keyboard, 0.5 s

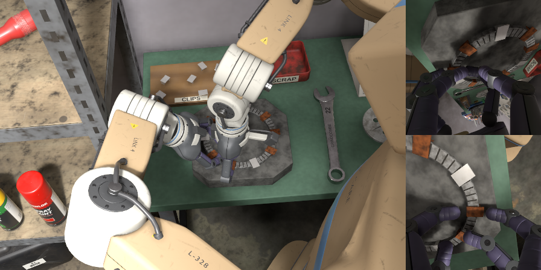R 13 855 488, 0 100 0, -26 0 -96, 31, tips 0 -24 130, 0 23 131. L -14 821 510, 51 82 25, -5 -27 96, 13, tips 0 15 146, 0 -15 147. Base. Camera 896, -5 83 55, 100 6 0

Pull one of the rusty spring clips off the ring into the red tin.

R> d1 f9
